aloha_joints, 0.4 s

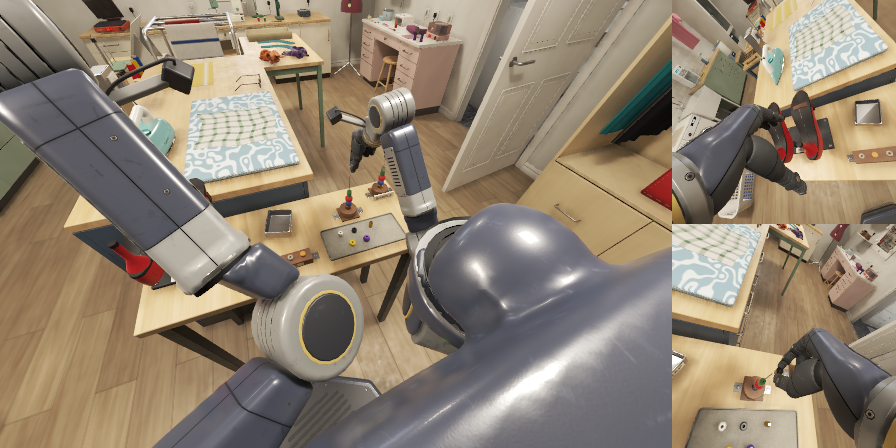R joints 58 51 -31 100 27 -104 29, 493 -441 200, 11 14 -98, 79 -62 0, 2, tips 15 34 124, 16 57 125, 6 45 64, -10 42 57, -22 41 52. L joints -69 90 48 86 -78 -96 -12, 494 -13 344, 0 0 -100, -100 0 0, 96, tips 15 12 123, 21 -106 124, 4 -106 125, -13 -107 122, -28 -104 102. Torso joints 540. Camera 93 -52 597, 50 -41 -76, -63 -77 0
[-1.212, 1.578, 0.830, 1.508, -1.355, -1.682, -0.207, 1.00, 0.015, 0.012, 0.123, 0.021, -0.106, 0.124, 0.004, -0.106, 0.125, -0.013, -0.107, 0.122, -0.028, -0.104, 0.102, 1.007, 0.897, -0.532, 1.754, 0.465, -1.811, 0.509, 0.02, 0.015, 0.034, 0.124, 0.016, 0.057, 0.125, 0.006, 0.045, 0.064, -0.010, 0.042, 0.057, -0.022, 0.041, 0.052, 0.540]

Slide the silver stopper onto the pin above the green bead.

[-1.212, 1.578, 0.829, 1.508, -1.355, -1.682, -0.207, 1.00, 0.015, 0.012, 0.123, 0.021, -0.106, 0.124, 0.004, -0.106, 0.125, -0.013, -0.107, 0.122, -0.028, -0.104, 0.102, 1.002, 0.863, -0.547, 1.760, 0.442, -1.787, 0.512, 0.00, 0.016, 0.041, 0.122, 0.017, 0.050, 0.123, 0.006, 0.045, 0.064, -0.010, 0.042, 0.057, -0.021, 0.041, 0.053, 0.540]
